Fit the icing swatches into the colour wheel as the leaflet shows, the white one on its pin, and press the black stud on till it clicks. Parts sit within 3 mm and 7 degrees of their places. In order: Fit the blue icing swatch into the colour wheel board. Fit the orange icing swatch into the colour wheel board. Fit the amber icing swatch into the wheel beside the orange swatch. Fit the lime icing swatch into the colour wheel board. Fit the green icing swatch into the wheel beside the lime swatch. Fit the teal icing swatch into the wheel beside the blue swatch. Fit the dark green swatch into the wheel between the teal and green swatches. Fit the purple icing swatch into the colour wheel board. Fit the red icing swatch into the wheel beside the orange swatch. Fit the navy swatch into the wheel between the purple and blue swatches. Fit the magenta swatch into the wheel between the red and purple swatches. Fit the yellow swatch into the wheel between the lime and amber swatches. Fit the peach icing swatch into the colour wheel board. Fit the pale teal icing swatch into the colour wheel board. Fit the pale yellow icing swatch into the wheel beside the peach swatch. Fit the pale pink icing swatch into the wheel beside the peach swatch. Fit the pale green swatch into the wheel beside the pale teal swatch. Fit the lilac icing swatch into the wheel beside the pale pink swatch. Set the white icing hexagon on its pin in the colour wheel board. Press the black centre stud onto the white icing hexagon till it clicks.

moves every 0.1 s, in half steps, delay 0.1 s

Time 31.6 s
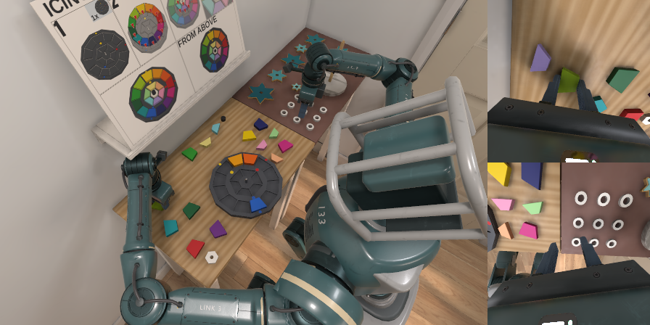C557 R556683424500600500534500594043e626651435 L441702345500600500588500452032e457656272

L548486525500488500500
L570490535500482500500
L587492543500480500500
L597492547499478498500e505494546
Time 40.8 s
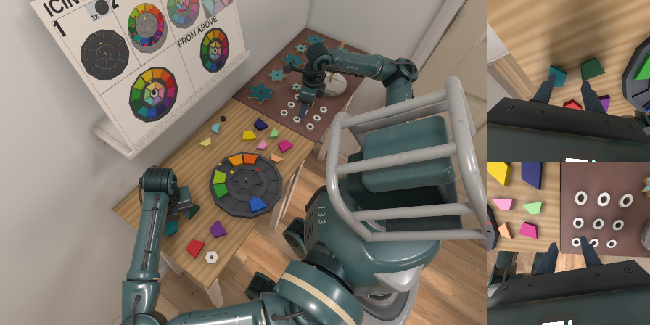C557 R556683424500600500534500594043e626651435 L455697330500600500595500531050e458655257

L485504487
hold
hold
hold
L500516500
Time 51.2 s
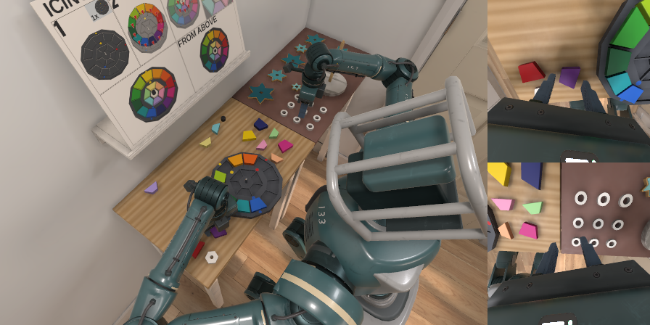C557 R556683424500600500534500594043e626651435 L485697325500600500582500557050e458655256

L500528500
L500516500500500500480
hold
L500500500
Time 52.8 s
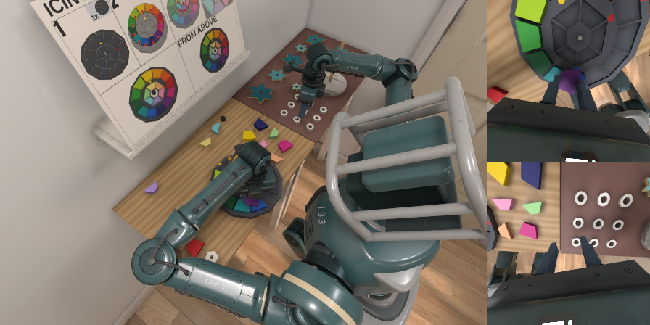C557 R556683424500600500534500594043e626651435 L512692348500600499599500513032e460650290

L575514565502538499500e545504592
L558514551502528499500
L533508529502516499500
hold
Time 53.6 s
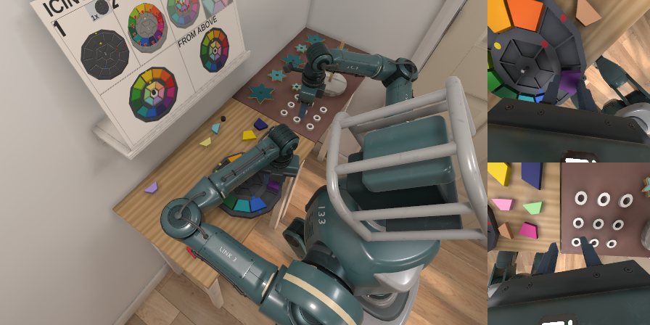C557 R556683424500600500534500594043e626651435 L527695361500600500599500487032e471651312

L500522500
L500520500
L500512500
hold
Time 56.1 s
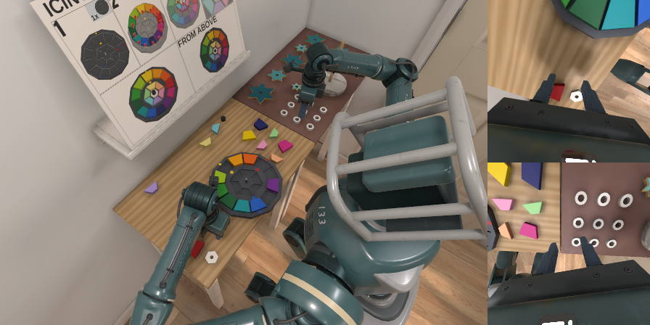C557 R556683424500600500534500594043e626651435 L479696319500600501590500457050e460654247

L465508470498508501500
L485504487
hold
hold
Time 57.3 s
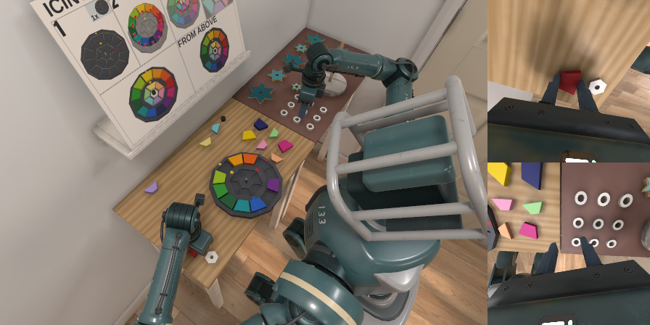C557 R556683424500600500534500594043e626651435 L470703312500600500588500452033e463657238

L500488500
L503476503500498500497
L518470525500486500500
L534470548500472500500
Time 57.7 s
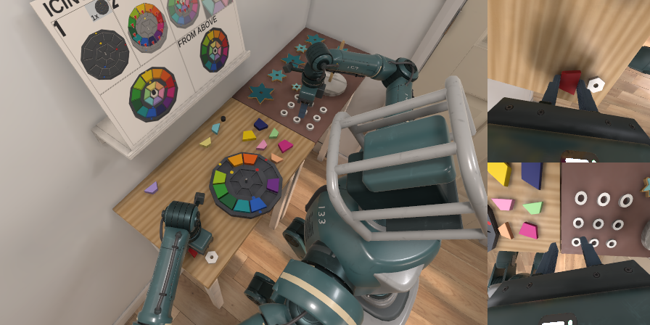C557 R556683424500600500534500594043e626651435 L470700312500600500588500452032e463656239

L551470571500460500500
L565470587502450499500e476474609
L574472598501442497500
L579476605499434498500
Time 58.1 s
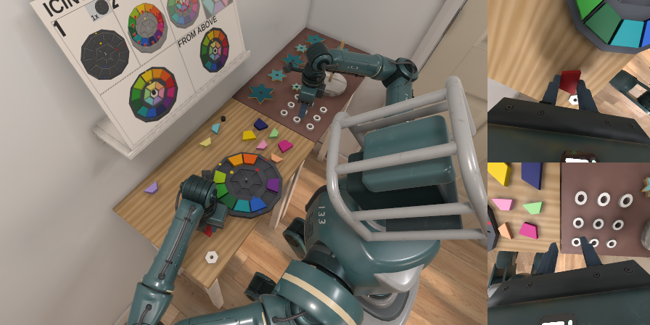C557 R556683424500600500534500594043e626651435 L481694327500600500598500479032e458652257

L581482609500430500500
L582488610502428499500
L580496611502430499500
L577504610501432497500e548480623
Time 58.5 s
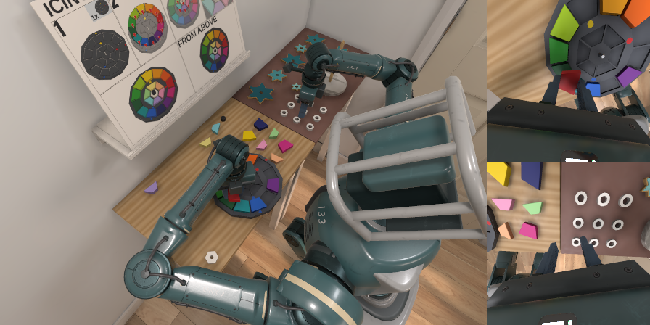C557 R556683424500600500534500594043e626651435 L498690350499600499596501529032e460647288

L572514604501438497500
L563520592502446499500
L547524576502458499500
L534524557502468499500
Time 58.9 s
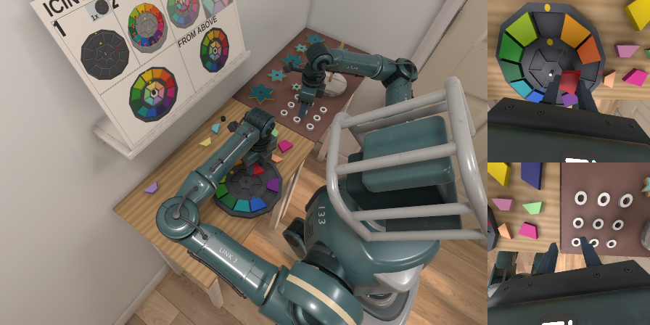C557 R556683424500600500534500594043e626651435 L514692372500600499572501569032e471644312

L516516532502482499500
L503506512
hold
hold
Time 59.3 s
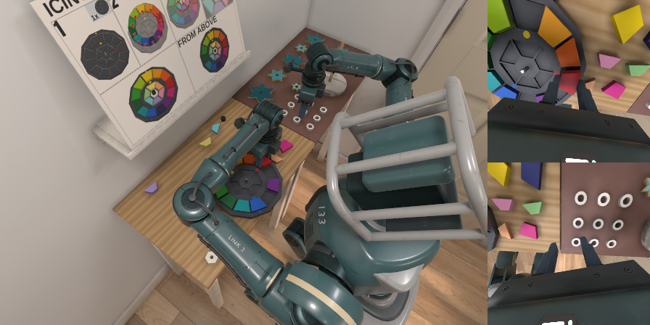C557 R556683424500600500534500594043e626651435 L519695380500600499561501579032e477646319

L499510498
L497520499
L498522501
L500518500
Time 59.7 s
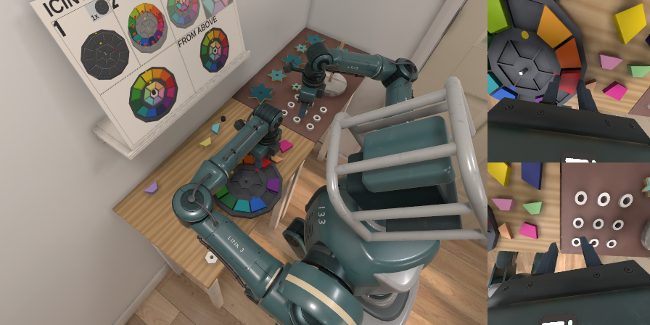C557 R556683424500600500534500594043e626651435 L519697380500600500561500579032e476647319

L500512500
hold
hold
L500502500500500500511
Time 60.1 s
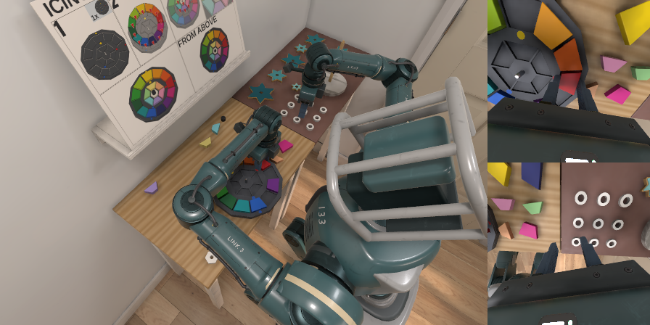C557 R556683424500600500534500594043e626651435 L519700380500600500562500579032e476648319

hold
hold
hold
L500492500
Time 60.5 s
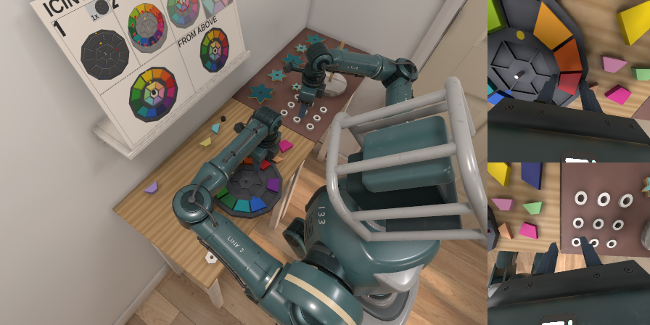C557 R556683424500600500534500594043e626651435 L519700380500600500562500579043e476648319

L500482500
L493474490
L482470473
L468468453
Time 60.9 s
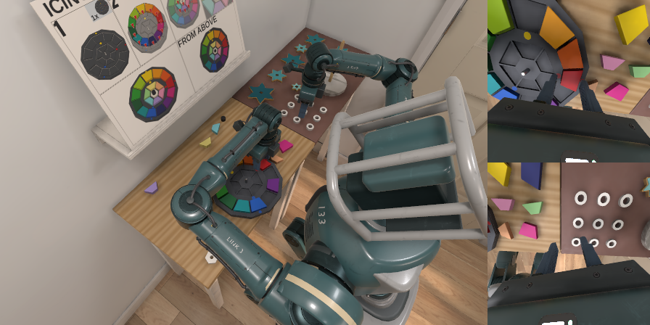C557 R556683425500600500534500594043e626651435 L518696379500600500561500579043e475647318

L458468435e458480435
L447472421500498500500
L439474407
L432480397
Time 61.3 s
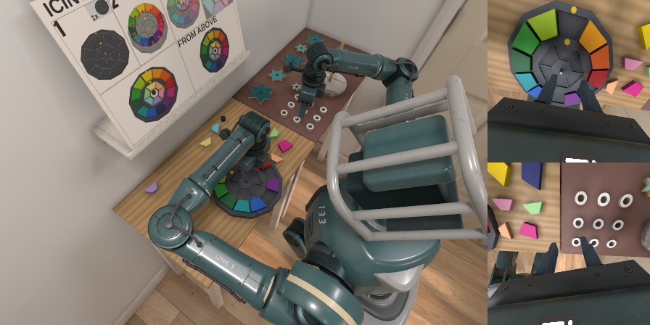C557 R556683424500600500534500594043e626651435 L508689364500600501561499579043e467643305

L427482390
L424486387498500501500
L424488387e485506362
R485506500500506500507 L423490385e500504356
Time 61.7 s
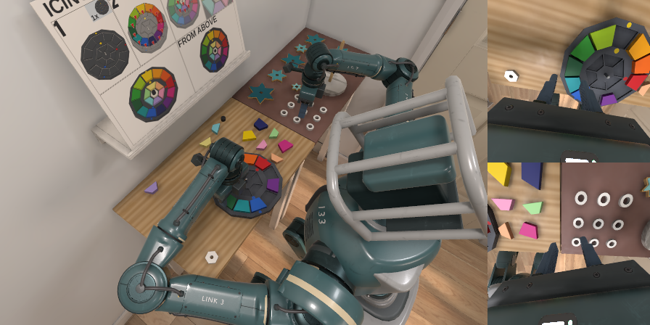C557 R556683424500600500534500594043e626651435 L492686340500600501561499579043e458644278

R459516501500518500500 L422492384
R432526499500528500500 L424494387
R413534501500534500500 L429496394
R405538503500538500500 L434498400498502501500
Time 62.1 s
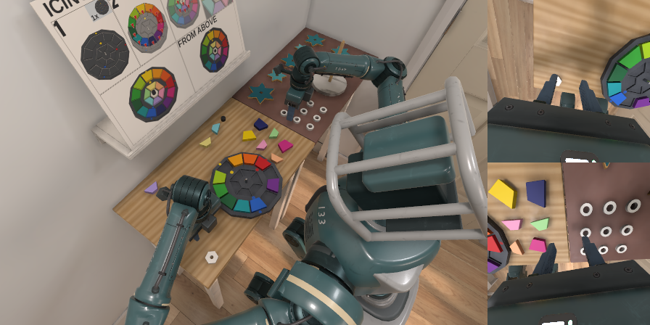C557 R545687425500600500548500588050e618652437 L475684315500600501561499579043e461647247

R402538502500540500500 L439500411
R409534501500538500500 L449500424
R422530502500532500500 L458500440
R448520501501522502500 L472500462
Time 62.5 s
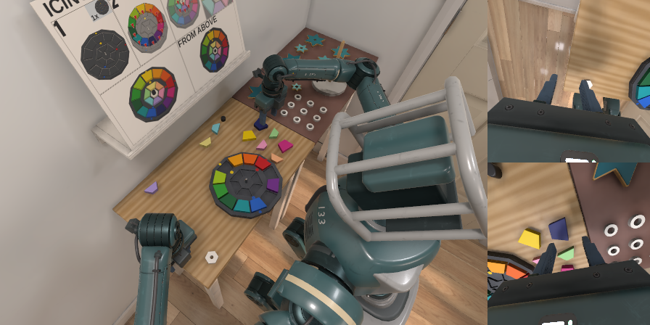C557 R525695425501600499571500571050e598654439 L463684297500600500561499579043e469650227

R476510500e480498500 L488500483
Re500496500
hold
hold
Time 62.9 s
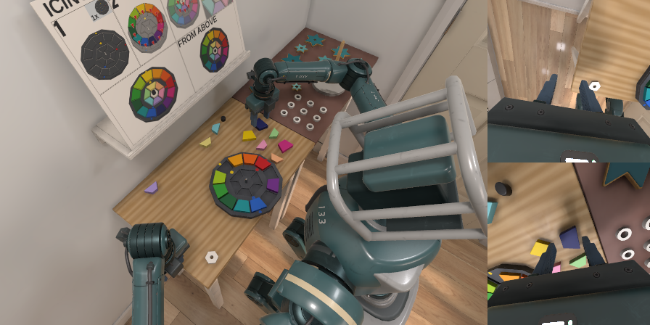C557 R520697425500600500575500566050e592654438 L461683294500600500561500579043e472651223

R501516502500498500500
R503532503500498500496
R503530501500498500500
R500516500500498500484
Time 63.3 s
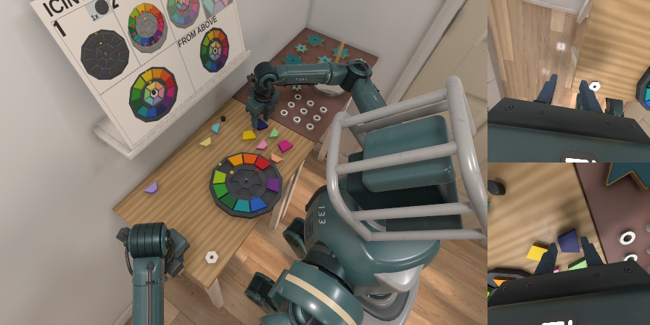C557 R520702426500600500575500566046e593656438 L461684294500600500561500579043e472651223

hold
R500500500
hold
hold
R500488500
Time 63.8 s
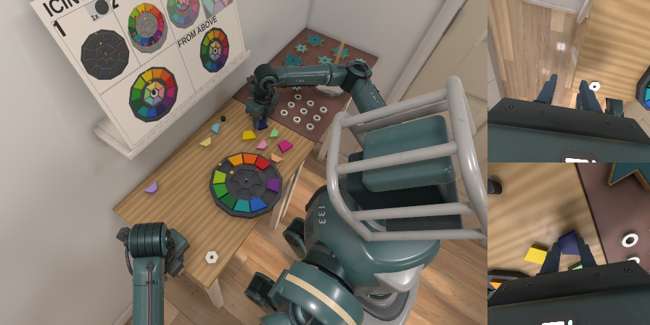C557 R520703426500600500574500567033e593657438 L461684294500600500561500579043e472651223

R500476496500502500496
R500470476500514500500
R501470453500526500500
R502474429500538500500
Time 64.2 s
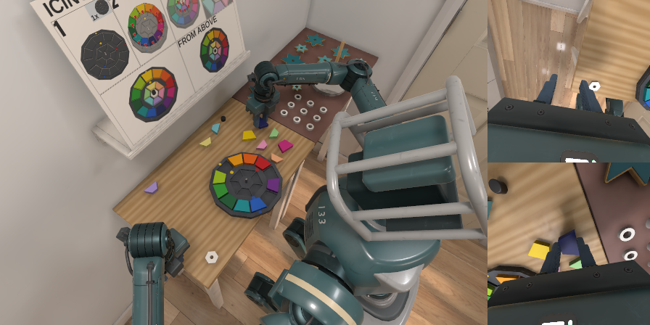C557 R520699423500600500577500564032e592655438 L461684294500600500561500579043e472651223

R504476411500548500500
R506478395497558499500e464480492
R505484384497564499500e454482490
R507490377498568501500e440488483
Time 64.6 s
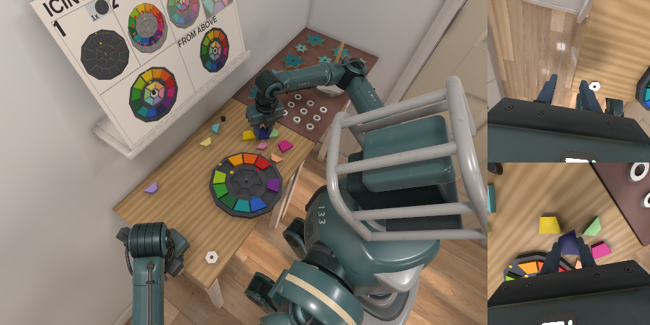C557 R521693405500600500594500533032e587652437 L461684294500600500561500579043e472651223

R508494374498568501500e430486476
R508500374497568499500e423482469
R507504377497566499500
R507510388499562498500
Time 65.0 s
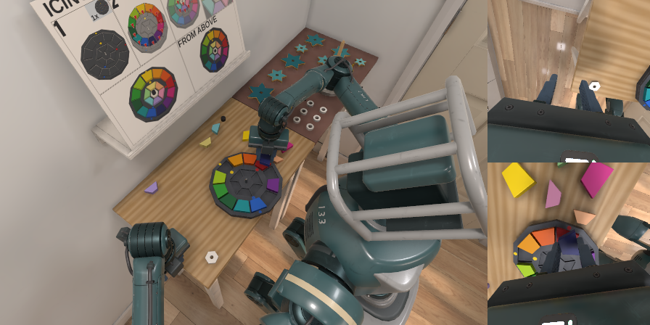C557 R522692378500600500599500484032e572649432 L461684294500600500561500579043e472651223

R506512401500556500500
R506514419498544501500
R504512439498532501500
R501506469498518501500
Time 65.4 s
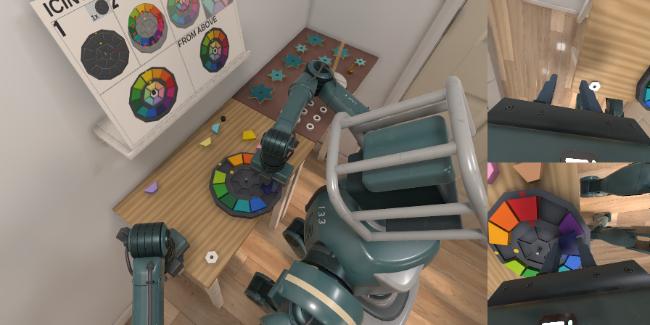C557 R523694356500600501584500446032e556646422 L461684294500600500561500579043e472651223

R500502489
R500500500500502500500
R500500500
hold
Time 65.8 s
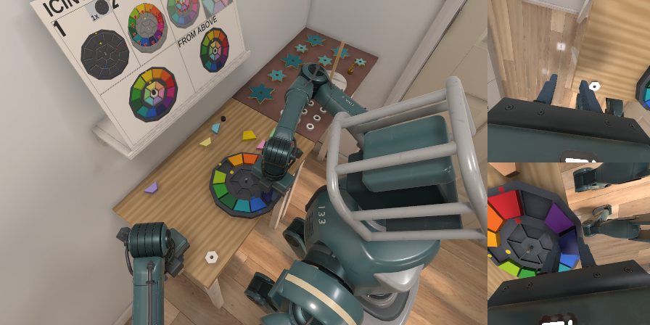C557 R523695352500600500579500439032e553646420 L461684294500600500561500579043e472651223

R500502500
R501510502
R503518501
R503520501
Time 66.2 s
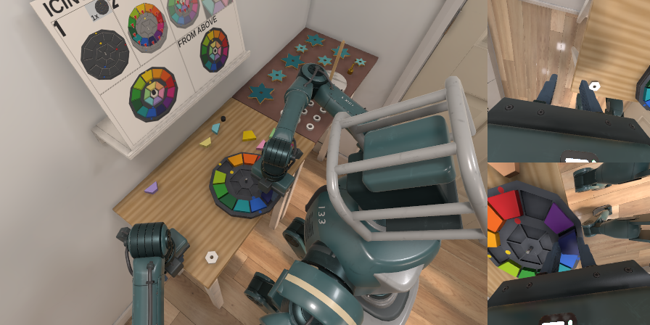C557 R523696352500600500579500439032e553646420 L461684294500600500561500579043e472651223

R500518500
R500512500
hold
hold
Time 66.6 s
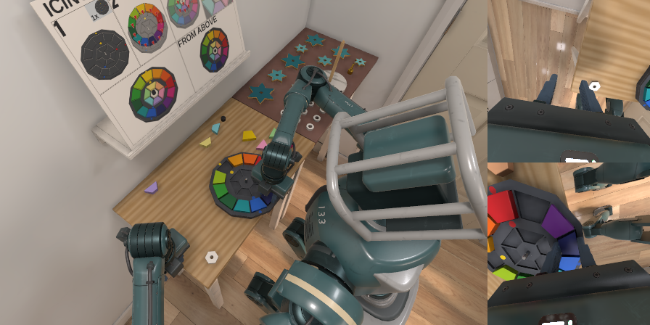C557 R524700352500600500579500439032e553648420 L461684294500600500561500579043e472651223

R500500500500500500511
hold
hold
hold
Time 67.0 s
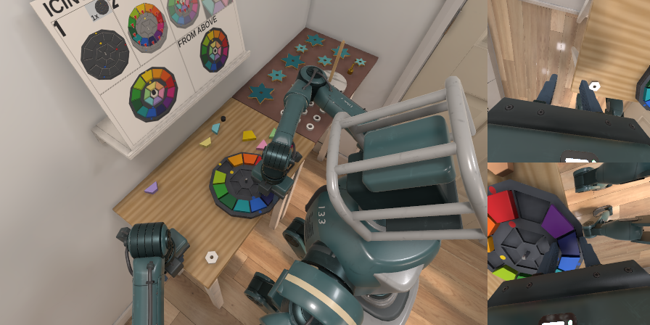C557 R524700352500600500579500439043e553648420 L461684294500600500561500579043e472651223

R500494500
R500484500
R505478515500502500507
R514476542500506500500
